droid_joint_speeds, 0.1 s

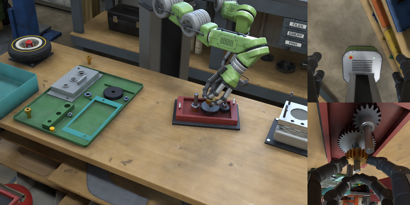R joints -7 27 43 30 76 157 129, 571 -272 95, -24 -57 -79, 93 -37 -2, 27, tips 18 -24 146, 18 19 146, -18 6 146, -18 -4 146. L joints -26 -37 80 66 126 140 -117, 386 47 31, 0 0 -100, 0 -100 0, 126, tips 18 74 147, 18 -74 147, -18 -74 147, -18 74 147. Torso joints 684. Base. Camera 1491 -1130 984, -67 44 -60, 54 84 2

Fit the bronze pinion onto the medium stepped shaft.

[-0.01, 0.03, -0.21, 0.14, 0.10, -0.10, 0.12, 0.90, 0.000, 0.000, 0.000, 0.000, 0.000, 0.000, 0.000, 0.000, 0.000, 0.000, 0.000, 0.000, 0.00, 0.00, 0.00, 0.00, 0.00, 0.00, 0.00, 0.00, 0.000, 0.000, 0.000, 0.000, 0.000, 0.000, 0.000, 0.000, 0.000, 0.000, 0.000, 0.000, 0.000, 0.000, 0.000, 0.00]
